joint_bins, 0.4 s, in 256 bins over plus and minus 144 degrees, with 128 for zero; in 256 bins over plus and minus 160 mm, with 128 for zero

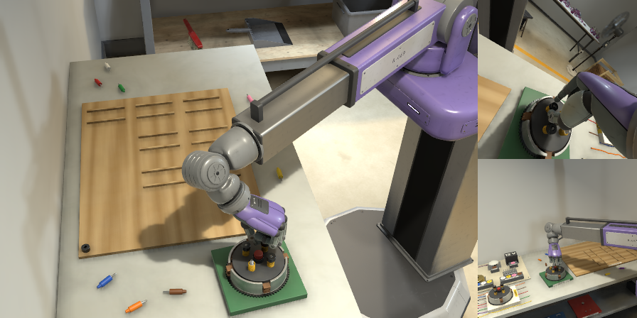R joints -18 86 229 28 -111 -130, 618 256 949, 0 0 -100, -88 47 0, 5, tips 15 31 122, 15 67 123, 6 36 86, -9 32 79, -18 32 70. Torso joints 705. Base. Camera 997 916 1847, -32 -67 -67, -90 43 0

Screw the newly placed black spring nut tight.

128 128 127 129 129 130 8 128 127 128 129 126 129 128 128 128 128 128 128 128 128 128 128 128 128 128
